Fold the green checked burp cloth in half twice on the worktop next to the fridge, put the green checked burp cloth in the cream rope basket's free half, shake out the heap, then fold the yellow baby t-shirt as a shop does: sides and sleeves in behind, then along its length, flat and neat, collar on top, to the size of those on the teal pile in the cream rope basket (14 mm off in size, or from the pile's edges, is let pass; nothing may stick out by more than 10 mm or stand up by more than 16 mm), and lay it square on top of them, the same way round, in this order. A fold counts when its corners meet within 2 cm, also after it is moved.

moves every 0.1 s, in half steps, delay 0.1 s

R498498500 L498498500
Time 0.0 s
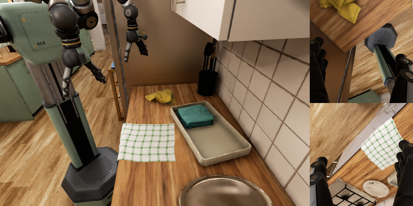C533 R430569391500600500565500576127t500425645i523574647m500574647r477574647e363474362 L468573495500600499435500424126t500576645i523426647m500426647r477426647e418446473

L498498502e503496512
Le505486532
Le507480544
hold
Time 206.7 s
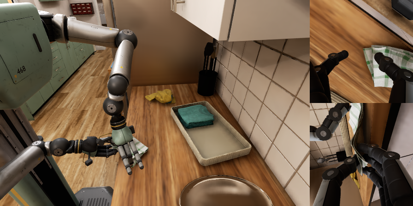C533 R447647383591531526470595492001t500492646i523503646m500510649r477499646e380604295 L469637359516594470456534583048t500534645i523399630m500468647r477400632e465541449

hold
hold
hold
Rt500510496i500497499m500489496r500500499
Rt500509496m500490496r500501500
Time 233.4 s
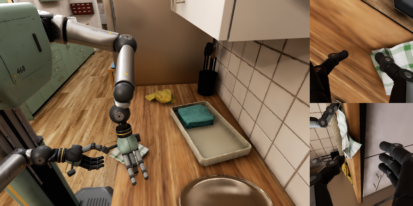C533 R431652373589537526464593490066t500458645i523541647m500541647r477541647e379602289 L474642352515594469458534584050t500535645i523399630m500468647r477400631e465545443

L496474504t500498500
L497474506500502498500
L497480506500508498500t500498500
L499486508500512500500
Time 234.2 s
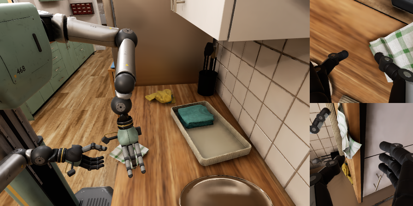C533 R431652373589537526464593490066t500458645i523541647m500541647r477541647e379602289 L474635356511594467471534589048t500534645i523399630m500468647r477400631e465540449

L504494540498526500500e497476532
L504496540498524500500e495482533
L502498536500520500500
L499498532500516500500
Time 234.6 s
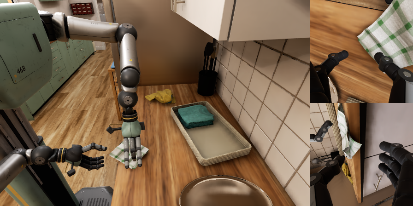C533 R431652374589537526464593490066t500458645i523541647m500541647r477541647e379602289 L475634364504594465489535593048t500534645i523399630m500468647r477400631e464535456

L500498522500510500500
L500500514500508500500
L499500506
hold
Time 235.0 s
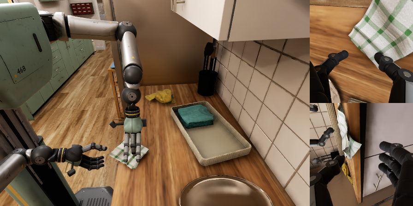C533 R431652374589537526464593490066t500458645i523541647m500541647r477541647e379602288 L476634369501594465498535594048t500534645i523399630m500468647r477400631e463534460

hold
hold
L500504500
R496500500 L500508498
L498506498
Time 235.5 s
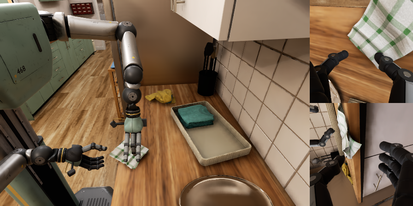C533 R431652374589537526464593490066t500458645i523541647m500541647r477541647e379602288 L476634370501594465499535594048t500534645i523399630m500468647r477400631e463534460

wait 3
L498500500
hold
L498502500
L498502498
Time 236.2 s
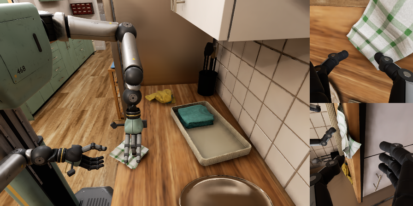C533 R431652374589537526464593490066t500458645i523541647m500541647r477541647e379602289 L476636370501594465499535594048t500534645i523399630m500468647r477400631e463535460

hold
L498500498
L494502499
L488502499
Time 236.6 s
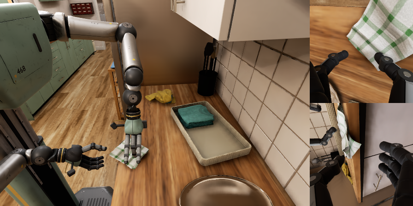C533 R431652374589537526464593490066t500458645i523541647m500541647r477541647e379602289 L476636369501594465499535594048t500534645i523399630m500468647r477400631e463535460

L484500500
L484500500
L484500500
L486502500
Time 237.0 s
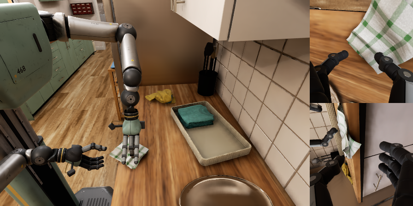C533 R431652374589537526464593490066t500458645i523541647m500541647r477541647e379602289 L473637369501594465499535594048t500534645i523399630m500468647r477400631e463536460

L486502500
L486500498
L486500498
L484500498
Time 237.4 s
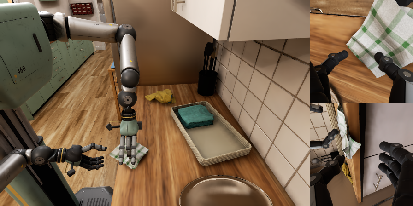C533 R431652374589537526464593490066t500458645i523541647m500541647r477541647e379602289 L471637369501594465499535594048t500534645i523399630m500468647r477400631e463537460

L484502500
L486502500
L486500500
L484500498
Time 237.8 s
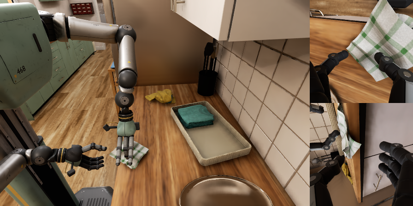C533 R431652374589537526464593490066t500458645i523541647m500541647r477541647e379602289 L468638369501594465499535594048t500534645i523399630m500468647r477400631e463538460

L486502500
L486502500
hold
L496500498
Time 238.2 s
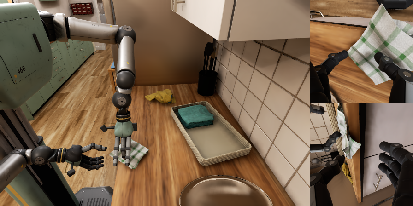C533 R431652374589537526464593490066t500458645i523541647m500541647r477541647e379602289 L465638368501594465499535594048t500534645i523399630m500468647r477400631e463539460

L498502498
hold
hold
hold
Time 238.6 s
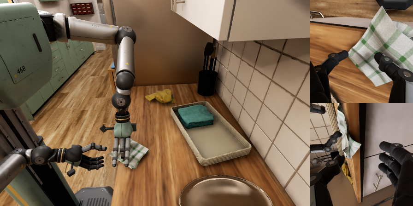C533 R431652374589537526464593490066t500458645i523541647m500541647r477541647e379602289 L465639368501594465499535594048t500534645i523399630m500468647r477400631e462539460

Rt500496500i500503500m500503500r500503500 L504496502
Rt500493500i500507500m500507500r500507500 L510494501
Rt500490500i500510500m500510500r500510500 L518492502
Rt500488500i500511500m500511500r500511500 L525492503502500502500
Rt500487500i500512500m500512500r500512500 L526494503
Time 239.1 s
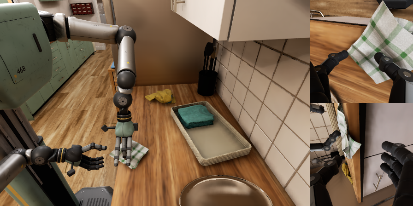C533 R431652374589537526464593490076t500453645i523546647m500546647r477547647e379602289 L467638368501594465499535594048t500534645i523399630m500468647r477400631e463538460

Rt500487500i500512500m500512500r500512500 L525496503
Rt500487500i500511500m500511500r500511500 L523500504
L522506502
L516514500
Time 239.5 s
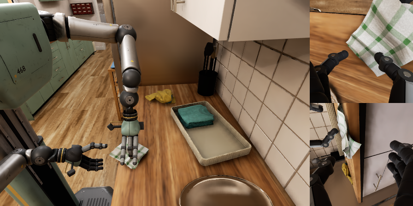C533 R431652373589537526464593490105t500439646i523560647m500561647r477561647e379602289 L473637369500594466498534594048t500534645i523399630m500468647r477400631e463537460

Rt500499500 L512520501
L506520501
L504512500
L502504500
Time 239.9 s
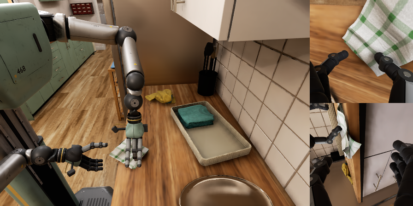C533 R431652374589537526464593490112t500434645i523564647m500564647r477564647e379602289 L476641369500594466498534594048t500534645i523399630m500468647r477400631e463540458

L498500500
hold
hold
hold
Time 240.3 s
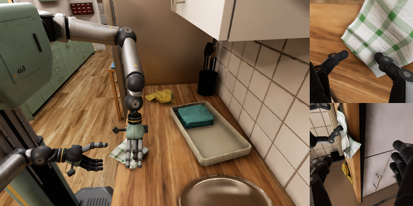C533 R431652374589537526464593490112t500434645i523564647m500564647r477564647e379602289 L477642369500594466498534594048t500534645i523399630m500468647r477400631e463540458

hold
L498500500
hold
L498502498
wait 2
L496500500
L490500499
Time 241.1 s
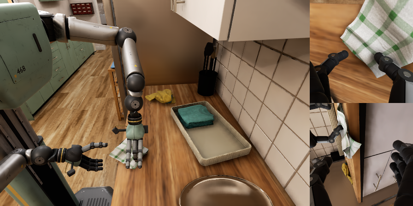C533 R431652374589537526464593490112t500434645i523564647m500564647r477564647e379602289 L477642369500594466498534594048t500533645i523399630m500468647r477400631e463540458

L486500500
L484500500
L484500500t500501500
L484502500
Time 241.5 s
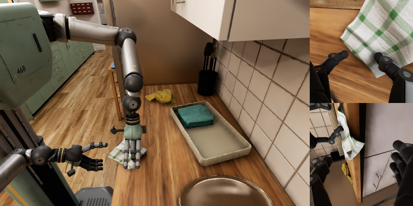C533 R431652374589537526464593490112t500434645i523564647m500564647r477564647e379602289 L474642369500594466498534594047t500533645i523399630m500468647r477400631e463541458

L486502500
L486500500t500501500
L484500500
L484500500t500502500
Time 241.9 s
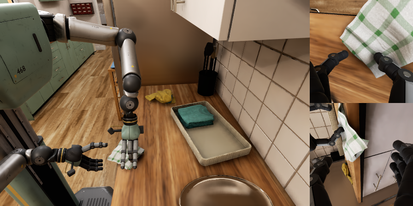C533 R431652374589537526464593490112t500434645i523564647m500564647r477564647e379602289 L471643369500594466499534594047t500532645i523399630m500468647r477400631e463541459

L484500500
L486502500
L486500500t500502500
L484500502
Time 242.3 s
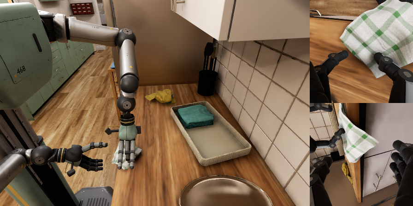C533 R431652374589537526464593490112t500434645i523564647m500564647r477564647e379602289 L469643368500594466498534594047t500532645i523399630m500468647r477400631e462542459

L486500502t500503500
L486500500
L488502499
L492500499
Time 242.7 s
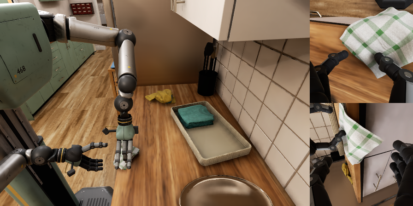C533 R431652374589537526464593490112t500434645i523564647m500564647r477564647e379602289 L466643369500594466498534594048t500533644i523399630m500468647r477400631e462542460

Lt500502501
hold
hold
L498502500
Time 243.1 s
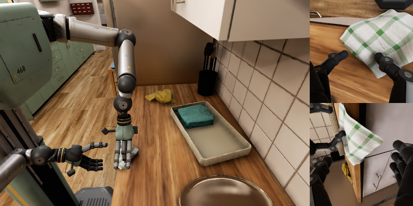C533 R431652374589537526464593490112t500434645i523564647m500564647r477564647e379602289 L465643368500594466498534594048t500534645i523399630m500468647r477400631e462543460

hold
Lt500502501
hold
L492502499
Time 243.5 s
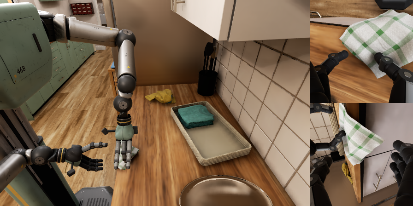C533 R431652374589537526464593490112t500434645i523564647m500564647r477564647e379602289 L465643369500594466498534594048t500533645i523399630m500468647r477400631e462543459

L480500500
L470500499
L466502500
L472502499
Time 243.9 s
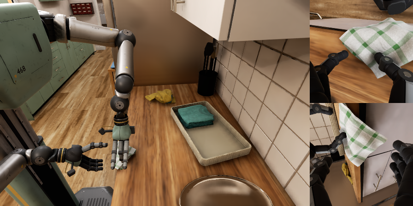C533 R431652374589537526464593490112t500434645i523564647m500564647r477564647e379602289 L461643368500594466499534594048t500534645i523399630m500468647r477400631e462543460

L484502502
hold
hold
L498500500
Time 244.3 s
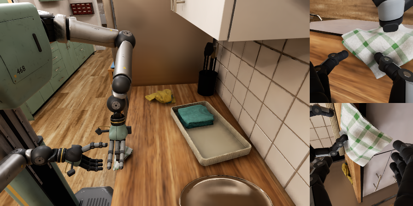C533 R431652374589537526464593490112t500434645i523564647m500564647r477564647e379602289 L459643368500594466498534594048t500533645i523399630m500468647r477400631e461544460

hold
hold
L498502500
hold
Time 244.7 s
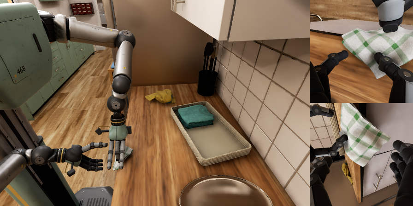C533 R431652374589537526464593490112t500434645i523564647m500564647r477564647e379602289 L459643368500594466498534594048t500533645i523399630m500468647r477400631e461544460

hold
hold
Lt500503500
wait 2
L498500500
Rt500502500i500499500m500499500r500499500
R500502496500498500500t500506500i500495500m500496500r500495500
R499504492500494498500t500509500i500492500m500492500r500492500e496492480 L498502500
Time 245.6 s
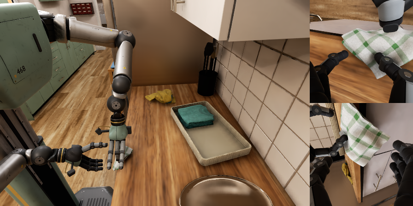C533 R431652374589537526464593490111t500435645i523563647m500563647r477563647e379602289 L459643368500594466498534594048t500534645i523399630m500468647r477400631e461544460

R500508486500490498500t500510500i500490500m500490500r500490500e495488470
R500514480502488498500t500508500i500489500m500489500r500489500e500484464
R499520476502484498500t500506500i500496500m500491500r500491500e503480455 L498500500
R501524472502480496500t500505500i500496500m500496500r500496500e505478449
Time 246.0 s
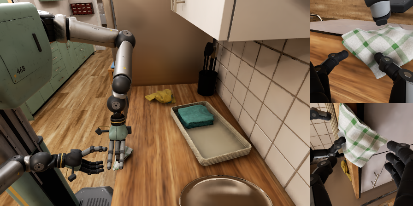C533 R431654370587536533466593488090t500445645i523552647m500552647r477552647e378600283 L459643368500594466498534594048t500533645i523399630m500468647r477400631e461544460

R503526472502478496500t500502500i500500499m500501500r500501500e517478452
R505528473502478496500t500496500i500498500m500500499r500499500 L498502500
R507530473502478496500t500498500i500499500m500499500 Lt500502501
R507532475502478496500t500502499i500497500m500497500r500498500 L498500500
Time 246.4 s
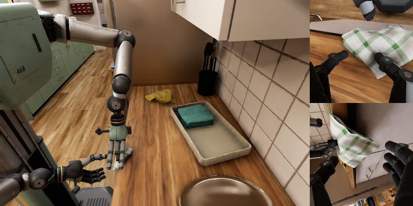C533 R432660364582533546471595484087t500446646i523550647m500550647r477550647e381595273 L459643368500594466498534594048t500534645i523399630m500468647r477400631e461544460

R508534477502478496500t500503499i500499500m500499500r500500499
R508534479502478498500t500503500i500499500r500500499
R512534479500478498500t500502500i500499500m500499500r500499500
R514534480500480498500
